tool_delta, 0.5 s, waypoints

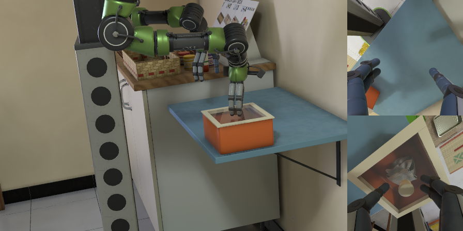R 154 497 1625, -8 100 -4, -27 -6 -96, 64, tips 0 -42 145, 12 40 147, -12 39 147. L 84 458 1974, 0 100 0, 60 0 80, 104, tips 0 61 145, 12 -60 147, -12 -60 147. Base. Camera 611, -3 30 95, 99 10 0

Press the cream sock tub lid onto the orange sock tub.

R523513423503503500507t500497501i500504500m500504500 L500500500500500500501t500501501i500501500m500499500 B500500500
